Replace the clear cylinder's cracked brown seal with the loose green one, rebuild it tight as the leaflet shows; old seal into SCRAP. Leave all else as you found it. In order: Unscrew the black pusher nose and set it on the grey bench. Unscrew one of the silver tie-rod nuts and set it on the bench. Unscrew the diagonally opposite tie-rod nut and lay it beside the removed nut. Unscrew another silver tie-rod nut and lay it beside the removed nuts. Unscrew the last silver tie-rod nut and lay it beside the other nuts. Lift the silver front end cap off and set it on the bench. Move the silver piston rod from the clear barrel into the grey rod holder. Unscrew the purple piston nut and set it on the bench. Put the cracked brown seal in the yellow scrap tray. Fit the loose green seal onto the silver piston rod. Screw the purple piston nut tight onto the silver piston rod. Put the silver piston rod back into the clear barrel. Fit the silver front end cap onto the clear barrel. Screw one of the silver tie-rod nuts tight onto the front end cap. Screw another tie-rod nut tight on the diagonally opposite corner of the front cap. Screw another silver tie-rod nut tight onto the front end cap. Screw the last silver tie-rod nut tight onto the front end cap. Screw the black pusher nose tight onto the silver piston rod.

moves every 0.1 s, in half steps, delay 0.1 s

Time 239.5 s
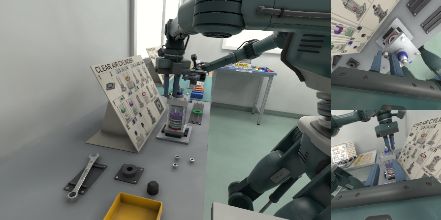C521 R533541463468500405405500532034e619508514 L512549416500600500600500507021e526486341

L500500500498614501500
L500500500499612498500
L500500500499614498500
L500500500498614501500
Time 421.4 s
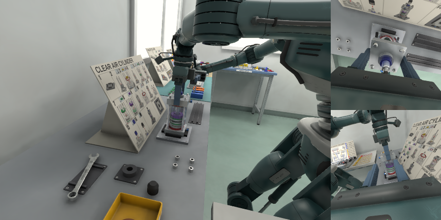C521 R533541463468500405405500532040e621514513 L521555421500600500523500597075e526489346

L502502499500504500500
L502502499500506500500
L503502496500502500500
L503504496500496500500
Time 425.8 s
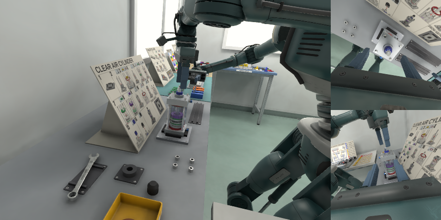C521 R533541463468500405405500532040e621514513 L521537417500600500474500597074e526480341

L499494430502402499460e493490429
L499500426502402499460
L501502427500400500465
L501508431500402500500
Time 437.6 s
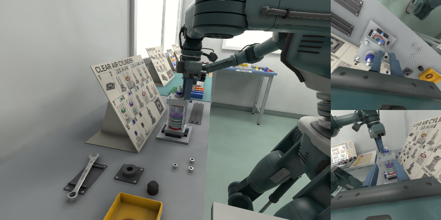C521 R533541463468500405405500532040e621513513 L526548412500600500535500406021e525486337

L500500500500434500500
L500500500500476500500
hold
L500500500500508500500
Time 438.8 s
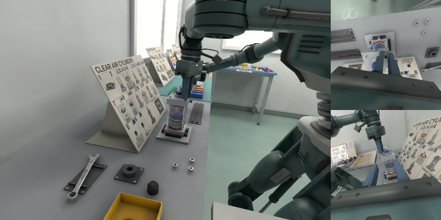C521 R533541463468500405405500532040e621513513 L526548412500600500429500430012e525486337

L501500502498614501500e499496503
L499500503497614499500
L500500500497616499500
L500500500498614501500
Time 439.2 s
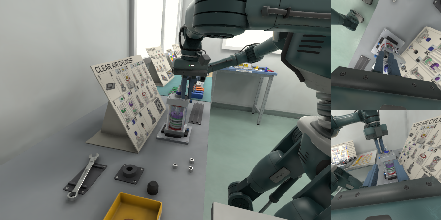C521 R533541463468500405405500532040e621513513 L526548412500600500400500509012e525486337

L500500500500614500500e498496501
L501500502498614501500
L501500502498614501500
L501500502499614498500
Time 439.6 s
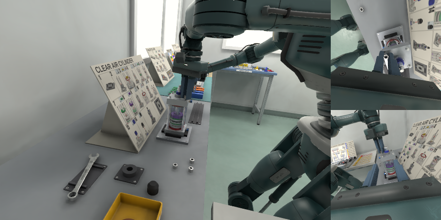C521 R533541463468500405405500532040e621513513 L526548412500600500443500582012e525486337

L500500500499614498500e499498503
L500500500497614499500
L501500502497614499500
L501500502499614498500e499498503
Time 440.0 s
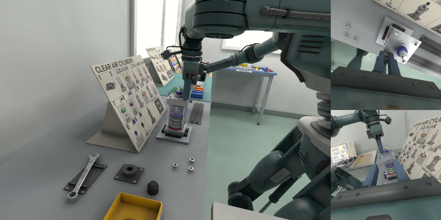C521 R533541463468500405405500532040e621513513 L526549412500600500536500593012e525486337

L500500500499616498500
L500500500499616498500
L500500500498614501500
L500500500498606501500e499496503
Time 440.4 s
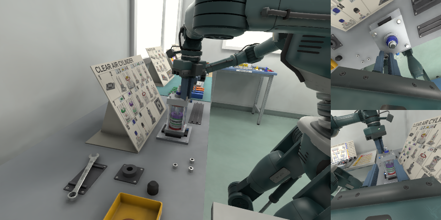C521 R533541463468500405405500532040e621513513 L526549412500600500591500541012e525487337

L500500500497564499500
L500500500500522500500
L500500500500504500500
hold
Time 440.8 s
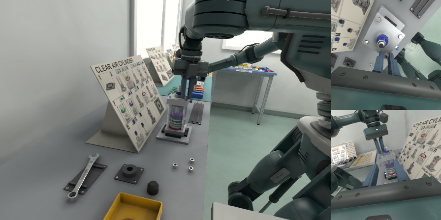C521 R533541463468500405405500532040e621513513 L526549412500600500599500513012e525486337

L500500500500500500510
L500500500500500500509
hold
hold
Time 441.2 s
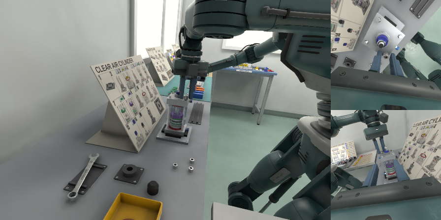C521 R533541463468500405405500532040e621513513 L526549412500600500599500513021e525486337

L500500500500492500500
L500500500500452500500
L500500500500408500500
L500500500501390502500e499496503
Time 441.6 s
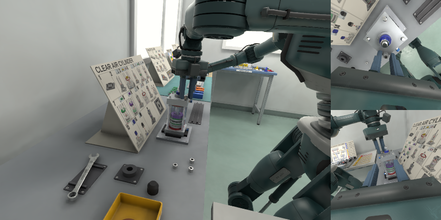C521 R533541463468500405405500532040e621513513 L526549412500600500588500548021e525487337

L500500500501386502500
L500498500501386502500
L500500500502384499500e498498501
L500500500503386501500
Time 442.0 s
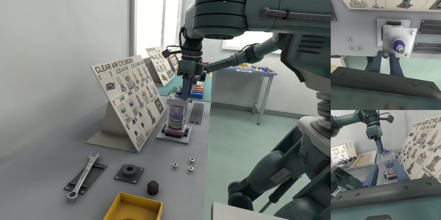C521 R533541463468500405405500532040e621513513 L526549412500600500520500598021e525486337

L498500501501386502500
L500500500500386500500e500502500
L500500500500386500500
L500500500501386502500e498496501
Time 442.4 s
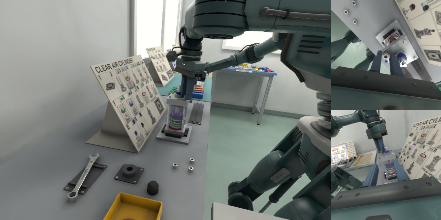C521 R533541463468500405405500532040e621513513 L526548412500600500430500571021e525486337

L500500500503386501500
L500500500503386501500
L500500500500386500500e498498501
L500500500500386500500
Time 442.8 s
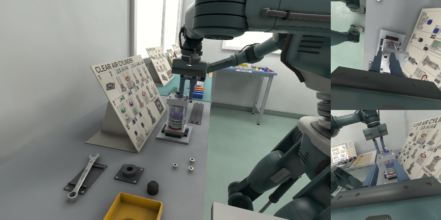C521 R533541463468500405405500532040e621513513 L526549412500600500400500503021e525486337

L500500500503386501500
L500500500503386501500e499498498
L500500500500386500500
L500500500500386500500
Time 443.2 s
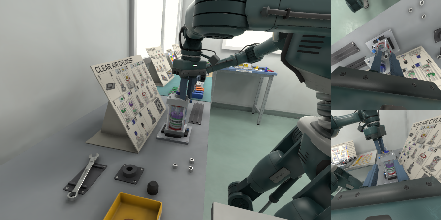C521 R533541463468500405405500532040e621513513 L526548412500600499442500418021e525486337

L500500500503386501500e499498498
L500500500503386501500
L500500500501386502500
L500500500500386500500e499498498
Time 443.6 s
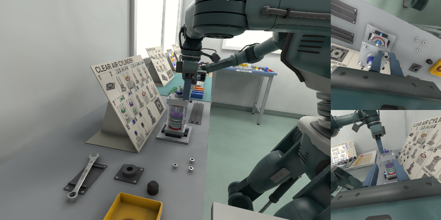C521 R533541463468500405405500532040e621513513 L526549412500600500514500401021e525486337

L500500500503394501479
L500500500501434502500
L500500500500478500500
hold
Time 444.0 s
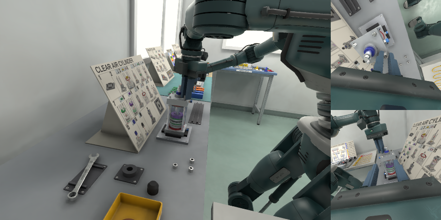C521 R533541463468500405405500532040e621513513 L526548412500600500561500421012e525486337

L500500500500508500500
L500500500500548500500
L500500500499592498500e499498498
L500500500499610498500
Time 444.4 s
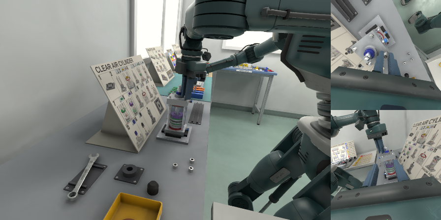C521 R533541463468500405405500532040e621513513 L526549412500600500529500404012e525486337

L500500500497614499500
L500500500497614499500e499496503
L500500500497614499500
L500500500497614499500
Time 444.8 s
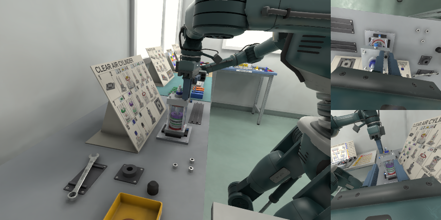C521 R533541463468500405405500532040e621513513 L526549412500600500446500416012e525486337

L500500500497614499500
L500500500497614499500e499496503
L500500500497614499500
L500500500498614501500
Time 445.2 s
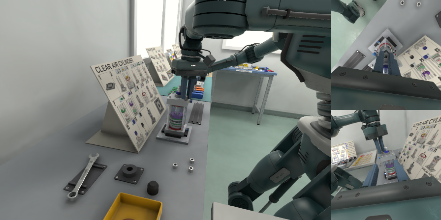C521 R533541463468500405405500532040e621513513 L526549412500600500401500487012e525486337

L500500500500614500500e499498503
L501500502497614499500
L501500502498614501500
L500500500499616498500
